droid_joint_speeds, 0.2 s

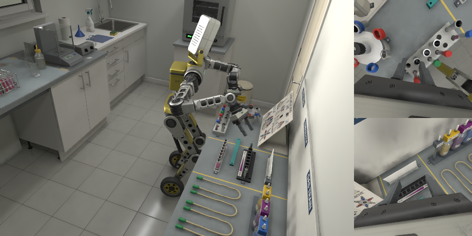R joints 102 100 -86 113 -116 73 44, 419 -546 1050, 61 -35 -71, -50 -87 0, 64. L joints 76 13 -77 113 -107 92 31, 346 -56 926, 12 -23 -96, -91 -42 -2, 33. Torso joints 369. Base. Camera 210 -1793 1886, -12 83 -55, 98 19 6

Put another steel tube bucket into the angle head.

[0.00, 0.00, 0.00, 0.00, 0.00, 0.00, 0.00, 0.42, -0.15, -0.15, -0.18, 0.07, -0.26, 0.03, 0.70, 0.70, 0.000, 0.000, 0.000, 0.00]
